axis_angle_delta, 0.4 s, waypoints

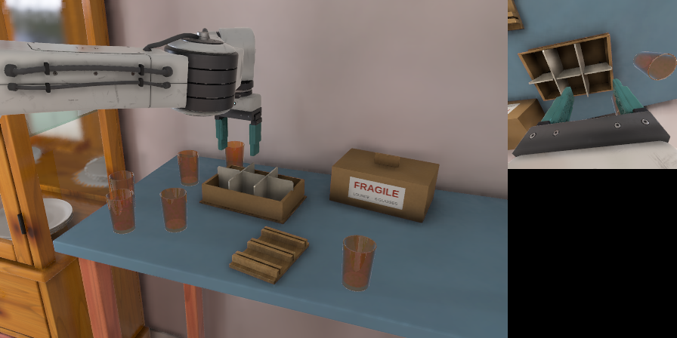R 958 -101 119, 0 0 -100, 2 100 0, 73. Base. Camera 135 -533 461, 83 40 -39, 43 -90 0

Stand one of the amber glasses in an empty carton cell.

position: -0.4 13.9 -0.8; rotation: 0.15 0.99 -0.01 0.2
base: 0.0 0.0 0.0
